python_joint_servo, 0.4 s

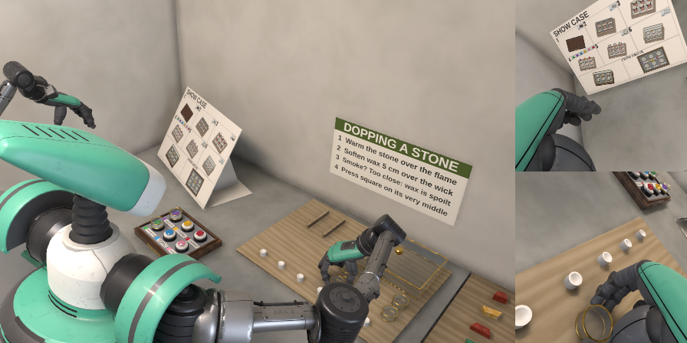R joints 82 49 -76 60 117 -90 -96, 545 -295 27, 0 0 -100, -25 97 0, 34, tips 15 21 125, 24 70 126, 7 71 126, -10 41 65, -21 39 59. L joints -50 75 107 115 96 -100 11, 331 462 325, 0 0 -100, -100 0 0, 96, tips 15 12 123, 21 -106 124, 4 -106 125, -13 -107 122, -28 -104 102. Torso joints 230. Base. Camera -309 -637 932, 69 49 -53, 59 -81 1
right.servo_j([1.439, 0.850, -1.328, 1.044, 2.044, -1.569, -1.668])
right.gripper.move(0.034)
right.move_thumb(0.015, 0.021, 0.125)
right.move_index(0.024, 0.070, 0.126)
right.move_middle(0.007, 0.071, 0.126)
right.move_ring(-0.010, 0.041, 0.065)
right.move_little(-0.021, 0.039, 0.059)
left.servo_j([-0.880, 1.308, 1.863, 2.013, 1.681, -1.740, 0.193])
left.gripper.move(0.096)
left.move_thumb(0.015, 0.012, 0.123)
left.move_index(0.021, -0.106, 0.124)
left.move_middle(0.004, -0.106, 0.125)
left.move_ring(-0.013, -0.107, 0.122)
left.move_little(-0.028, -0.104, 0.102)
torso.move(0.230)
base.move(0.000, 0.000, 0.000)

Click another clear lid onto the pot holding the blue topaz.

right.servo_j([1.447, 0.852, -1.325, 1.048, 2.045, -1.577, -1.660])
right.gripper.move(0.017)
right.move_thumb(0.017, 0.048, 0.117)
right.move_index(0.022, 0.056, 0.122)
right.move_middle(0.006, 0.057, 0.120)
right.move_ring(-0.010, 0.041, 0.061)
right.move_little(-0.020, 0.039, 0.055)
